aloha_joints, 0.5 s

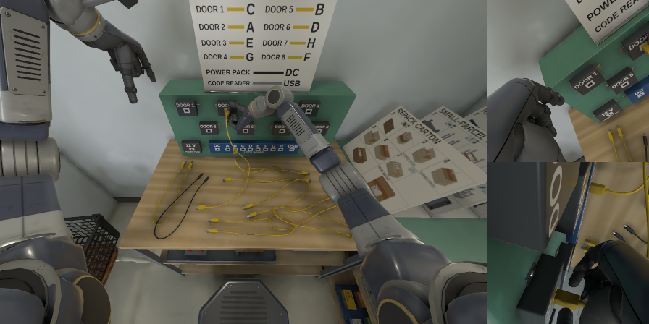R joints 7 70 -45 54 75 -65 149, 696 73 295, 48 88 1, -5 4 -100, 14, tips 15 26 107, 17 67 108, 7 43 68, -10 41 59, -22 41 54. L joints 39 98 -35 81 61 -115 27, 526 255 470, 0 0 -100, -100 0 0, 72, tips 15 12 123, 15 -106 124, 6 -44 74, -10 -41 67, -21 -39 60. Torso joints 607. Base. Head 0 48. Camera 114 2 646, 67 0 -74, 1 -100 0
[0.675, 1.703, -0.602, 1.418, 1.072, -2.014, 0.471, 0.75, 0.015, 0.012, 0.123, 0.015, -0.106, 0.124, 0.006, -0.044, 0.074, -0.010, -0.041, 0.067, -0.021, -0.039, 0.060, 0.124, 1.229, -0.780, 0.939, 1.308, -1.130, 2.595, 0.15, 0.015, 0.026, 0.107, 0.017, 0.067, 0.108, 0.007, 0.043, 0.068, -0.010, 0.041, 0.059, -0.022, 0.041, 0.054, 0.607, 0.000, 0.000, 0.000, 0.006, 0.834]

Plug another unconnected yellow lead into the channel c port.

[0.674, 1.703, -0.603, 1.418, 1.072, -2.014, 0.471, 0.75, 0.015, 0.012, 0.123, 0.016, -0.106, 0.124, 0.006, -0.044, 0.074, -0.010, -0.041, 0.067, -0.021, -0.039, 0.059, 0.128, 1.226, -0.781, 0.948, 1.306, -1.133, 2.599, 0.15, 0.017, 0.026, 0.107, 0.017, 0.068, 0.108, 0.007, 0.044, 0.074, -0.010, 0.041, 0.064, -0.022, 0.040, 0.058, 0.607, 0.000, 0.000, 0.000, 0.006, 0.834]
